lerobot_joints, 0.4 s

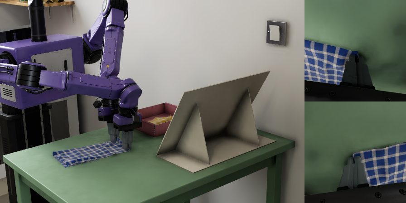R joints 96 7 70 69 -46 -94 -78, 536 3 14, -8 -3 -100, -26 -96 5, 2. L joints 138 -3 33 113 -44 -29 64, 447 25 16, 20 -10 -98, 26 96 -4, 5. Torso joints 665. Base. Camera 1769 -1172 685, -66 70 -28, 74 68 -3
{"right_j1.pos": 96.3, "right_j2.pos": 7.3, "right_j3.pos": 70.4, "right_j4.pos": 69.0, "right_j5.pos": -45.8, "right_j6.pos": -93.9, "right_j7.pos": -78.3, "right_grip.pos": 2, "left_j1.pos": 138.3, "left_j2.pos": -2.8, "left_j3.pos": 33.3, "left_j4.pos": 112.6, "left_j5.pos": -43.8, "left_j6.pos": -29.0, "left_j7.pos": 64.1, "left_grip.pos": 6, "t1.pos": 664.6, "forward.pos": 0.0, "left.pos": 0.0, "turn_left.pos": 0.0}

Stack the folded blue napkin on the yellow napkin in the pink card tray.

{"right_j1.pos": 98.9, "right_j2.pos": 8.5, "right_j3.pos": 70.7, "right_j4.pos": 70.7, "right_j5.pos": -43.3, "right_j6.pos": -95.8, "right_j7.pos": -77.4, "right_grip.pos": 5, "left_j1.pos": 140.5, "left_j2.pos": -0.8, "left_j3.pos": 35.4, "left_j4.pos": 112.9, "left_j5.pos": -40.8, "left_j6.pos": -32.9, "left_j7.pos": 63.4, "left_grip.pos": 0, "t1.pos": 664.6, "forward.pos": 0.0, "left.pos": 0.0, "turn_left.pos": 0.0}
